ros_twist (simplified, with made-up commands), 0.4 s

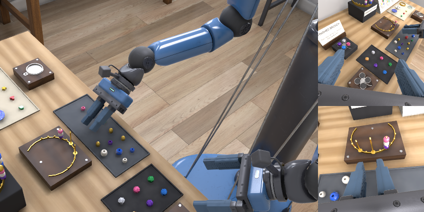R 570 -176 63, 79 22 -56, 27 -96 0, 22. L 492 190 222, 57 -63 -53, -74 -67 0, 94. Base. Camera 858 444 861, -44 -54 -72, -84 53 12

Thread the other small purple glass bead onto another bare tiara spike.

right_twist: {linear: {x: -0.118, y: 0.062, z: -0.042}, angular: {x: -0.01, y: 0.05, z: 0.20}}
right_gripper: {position: 0.022}
left_twist: {linear: {x: 0.000, y: 0.000, z: 0.000}, angular: {x: 0.00, y: 0.00, z: 0.00}}
left_gripper: {position: 0.094}
cmd_vel: {linear: {x: 0.000, y: 0.000}, angular: {z: 0.000}}
